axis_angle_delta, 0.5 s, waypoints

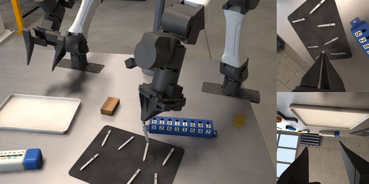R 285 -305 125, 82 7 -57, -26 93 -27, 75. L 419 82 115, 35 -10 -93, -67 67 -32, 5. Camera 925 223 561, -78 -24 -58, -30 95 1

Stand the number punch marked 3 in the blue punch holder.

left position: -6.7 5.4 2.2; rotation: -0.67 0.45 0.59 35.3; gripper: 0.0
